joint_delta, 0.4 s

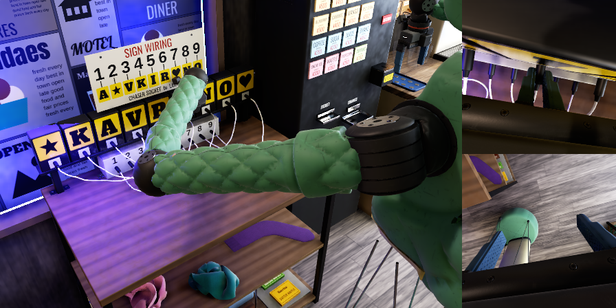R joints 83 82 -70 136 -81 100 -126, 508 -402 366, 0 0 -100, 0 -100 0, 110. L joints 65 37 -67 85 51 -77 48, 972 232 142, 42 3 -91, 7 -100 0, 13. Torso joints 718. Base. Camera -306 800 928, 71 -42 -57, -53 -85 -2

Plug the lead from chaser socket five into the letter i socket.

R500499500499500500500500 L499501501501502499501517 B500500500
